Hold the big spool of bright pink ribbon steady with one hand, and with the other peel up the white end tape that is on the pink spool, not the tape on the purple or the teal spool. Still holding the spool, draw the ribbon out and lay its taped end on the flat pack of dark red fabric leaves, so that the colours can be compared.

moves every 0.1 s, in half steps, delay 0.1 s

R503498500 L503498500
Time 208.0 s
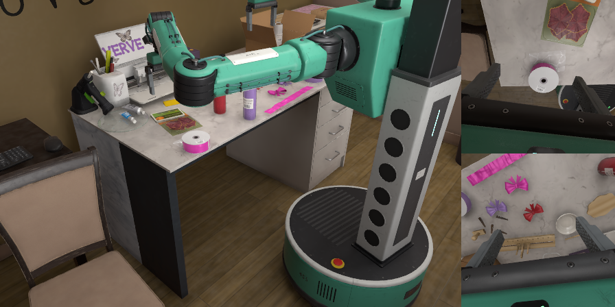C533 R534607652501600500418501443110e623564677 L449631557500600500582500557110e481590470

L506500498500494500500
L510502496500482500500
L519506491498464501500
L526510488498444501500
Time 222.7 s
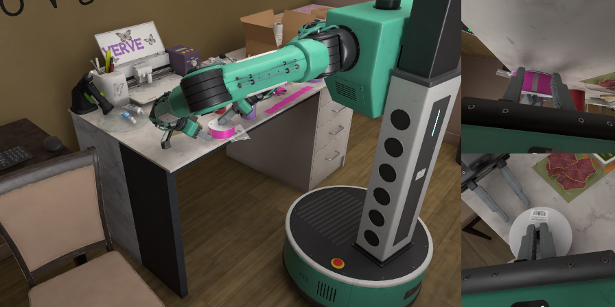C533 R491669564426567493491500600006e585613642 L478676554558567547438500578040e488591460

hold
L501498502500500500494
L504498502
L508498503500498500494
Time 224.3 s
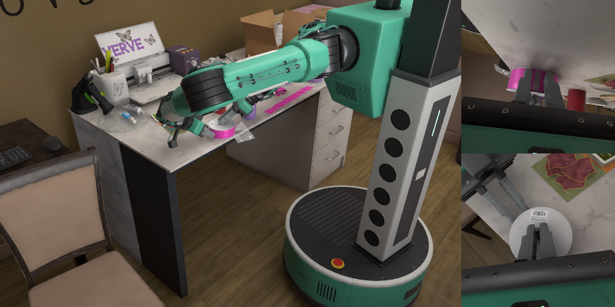C533 R491669565426567494491500600006e585613642 L482676557556567549434500576019e488591459

hold
hold
hold
L503498500
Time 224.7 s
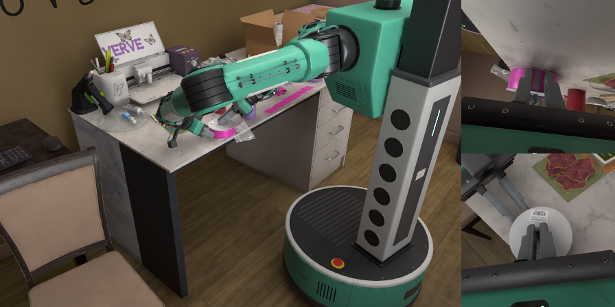C533 R491669565426567494491500600006e585613642 L482676557556567549434500575019e488591459

L504498502498500501494
hold
L504498502500500500495
hold
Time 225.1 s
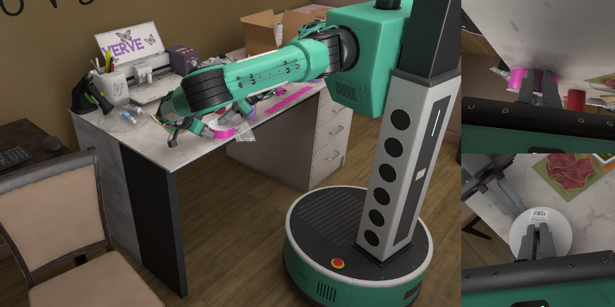C533 R491669565426567494491500600006e585613642 L482676557556567548434500576009e488591459

L503498500500500500497
hold
hold
hold
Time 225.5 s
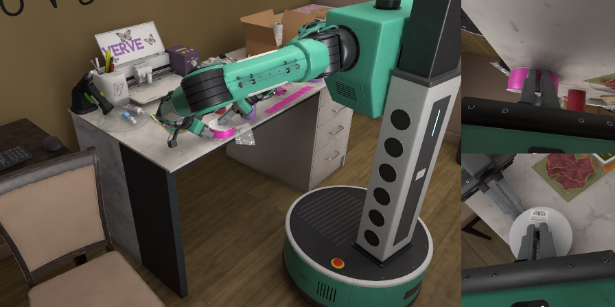C533 R491669565426567494491500600006e585613642 L482676557556567548435500576008e488591459

hold
L500496500
L499496498
L495498497
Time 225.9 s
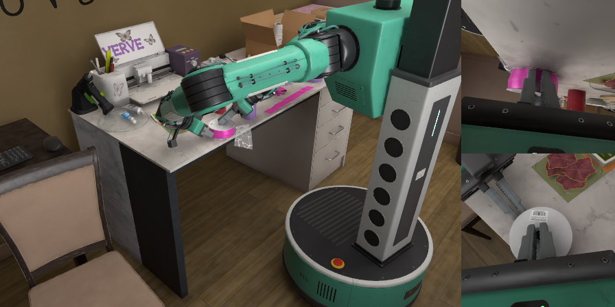C533 R491669565426567494491500600006e585613642 L482676557556567548435500576008e488591459

L490498495
L487498498
L486498499
L486498499
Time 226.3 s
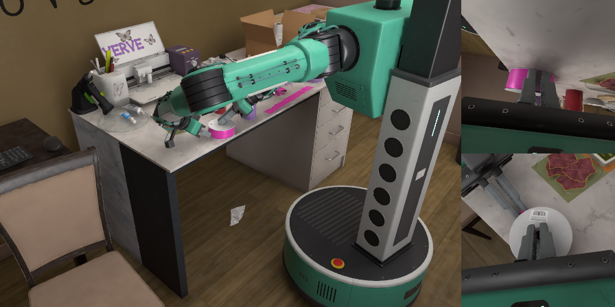C533 R491669564426567493491500600006e585613642 L480676556556567548434500575008e488591459

L489498499
hold
L500498500
hold
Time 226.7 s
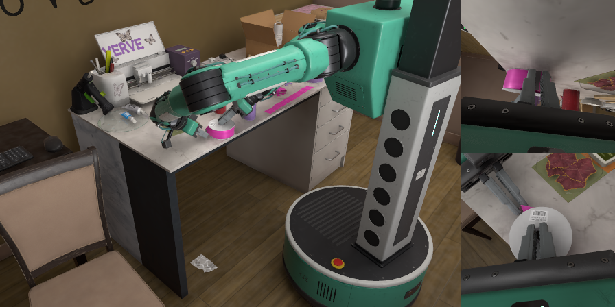C533 R491669564426567493491500600006e585613642 L477676556556567548434500576008e487591460

hold
L500496500498502501500
L497496503498508504500
L494494505495516507500
L489494509494524508500
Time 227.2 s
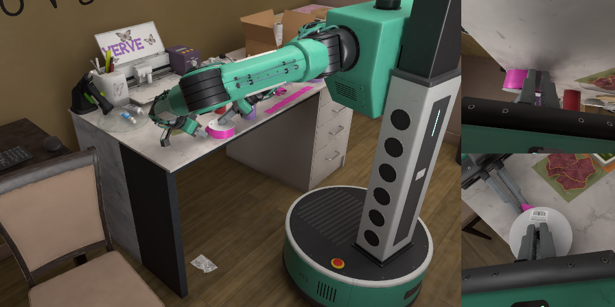C533 R491669564426567493491500600006e585613642 L477675557557569545438500578008e487592461

L488492513492530512500
L486490515492536515500
L485490516493540517500
L485490516493542519500
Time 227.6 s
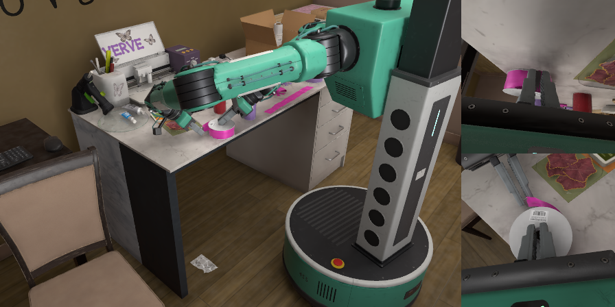C533 R491669564426567493491500600006e585613642 L473674559559576528457500590008e482593468

L483492517494544521500
L480492517496544522500
L480492520497546521500
L482492519498546523500
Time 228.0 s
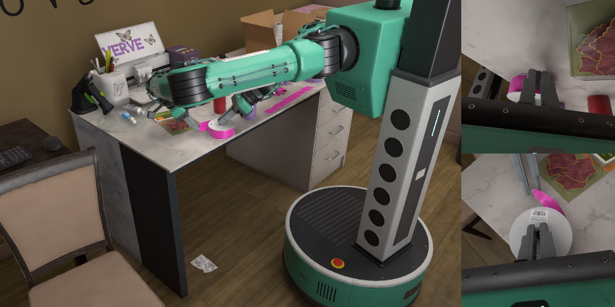C533 R491669564426567493491500600006e585613642 L470673563553584509484500599008e477595477

L483492520501546523500
L483492520503546521500e485496537
L483494520504546520500e486492536
L483494520507546520500e491496526
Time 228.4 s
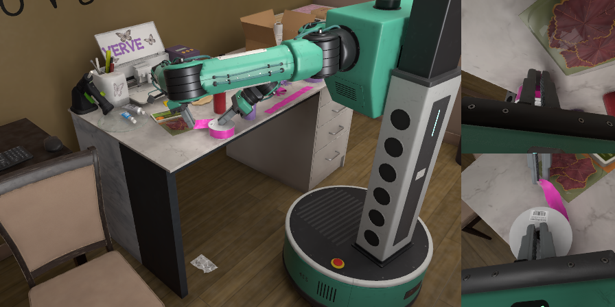C533 R491669564426567493491500600006e585613642 L465672567537592492522499598008e473596486

L483496517508546522500
L483496517510544521500
R503502500 L484496519511544519500
L486494520513546518500
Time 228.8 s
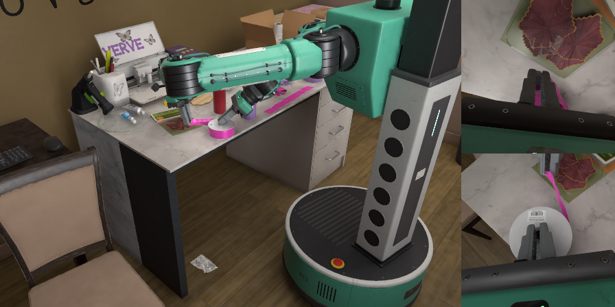C533 R491669564426567493491500600006e585613642 L461671571520597489553499585008e472595489

R503500500 L484496519516546518500
L484498519516546518500
L484498519516544515500
L484496519519544513500
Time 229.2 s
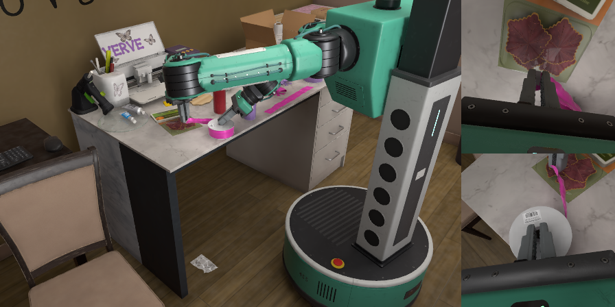C533 R491669564426567493491500600006e585613642 L458671576504600495578500562008e472595489

L486498517520544511500
L486498517519546510500
L486498517521546509500
L486498517522544507500
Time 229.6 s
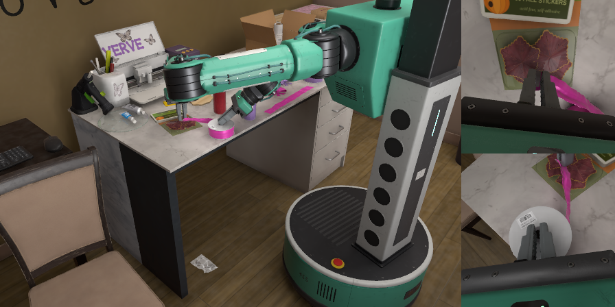C533 R491669564426567493491500600006e585613642 L454671580497600509594500533008e473595486

L488498516522544504500
L486498515521542503500
L488498513520538501500
L489498512517534501500
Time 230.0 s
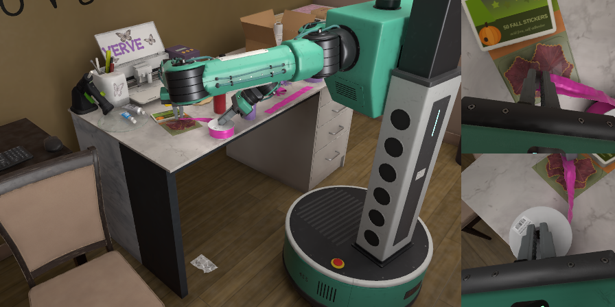C533 R491669564426567493491500600006e585613642 L451671583500597525600500502008e475595482

L494498508513528499500
L500498506510520499500
L507498502506510500500
L513498497503504500500
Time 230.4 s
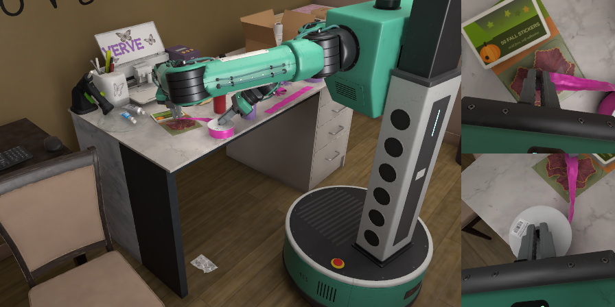C533 R491669564426567493491500600006e585613642 L450671585505594533599500484008e475596481

R503498500 L516498494500502500500
L513498494
R502500499
hold
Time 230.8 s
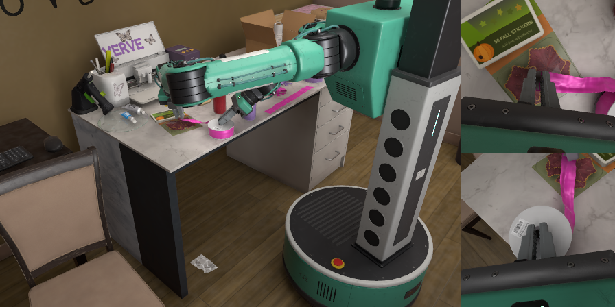C533 R491669564426567493491500600006e585613642 L452671584506594533598500482008e476595479

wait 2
L503500500
L503504500
L503508500
L502508499
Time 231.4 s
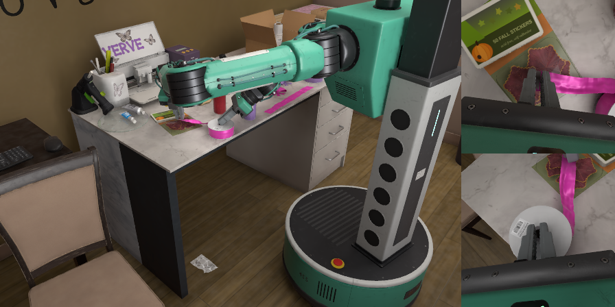C533 R491669564426567493491500600006e585613642 L452672584506594533598500482008e476595479

L502508499
L502506499
L502508499
L502508499
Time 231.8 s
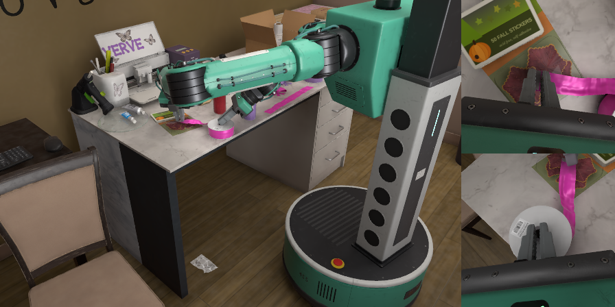C533 R491669564426567493491500600006e585613642 L452674584506594533598500482008e476596480

L502498499500500500497
hold
hold
hold
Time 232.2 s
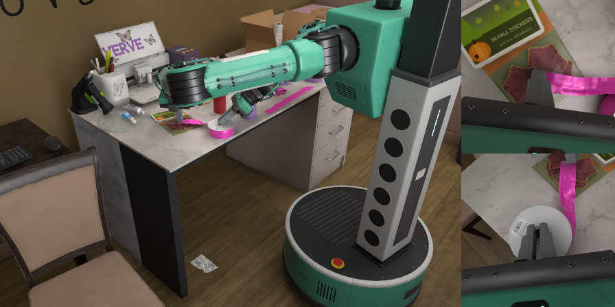C533 R491669564426567493491500600006e585613642 L452674584506594533598500482000e476596480

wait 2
L503494500
L503488500500500500528
L502478499
L500468497
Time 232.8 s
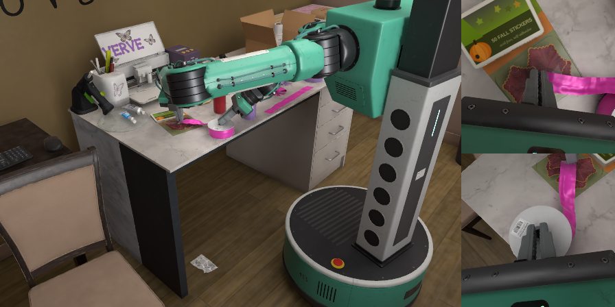C533 R491669564426567493491500600006e585613642 L452673584506594533598500482014e476596480

L500452497
L502440496
L503436495
L500436494
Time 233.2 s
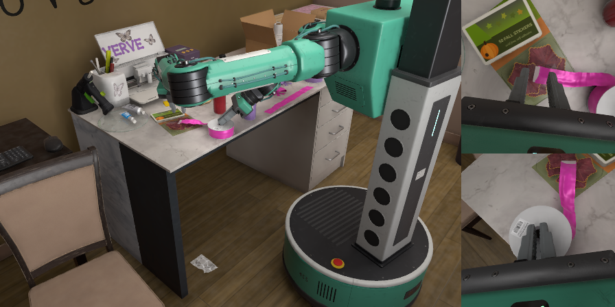C533 R491669564426567493491500600006e585613642 L452663583506594533598500482028e477594477

L502448496
L502462499
L502480499
hold
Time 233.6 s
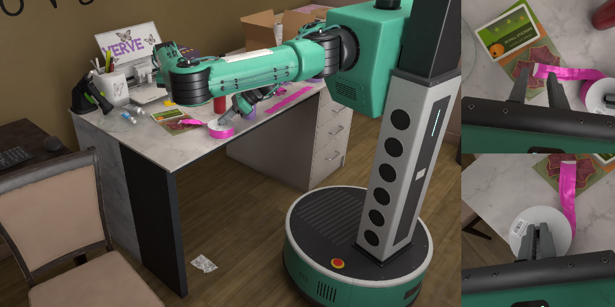C533 R491669564426567493491500600006e585613642 L452654582506594533598500482028e478593475

hold
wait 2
R506488500
R508474501
R513456502
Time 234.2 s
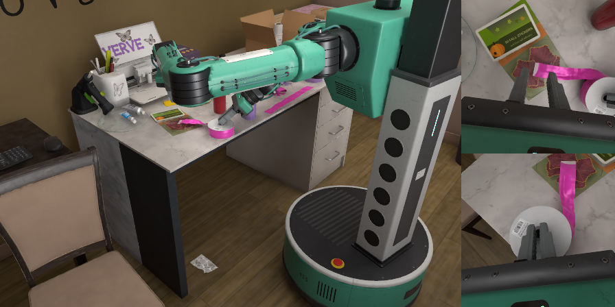C533 R492668564426567493491500600006e585613642 L452653582506594533598500482028e478593475

R517442501500500500521
R520434501e501464513
R520436499e501460513
R516450500
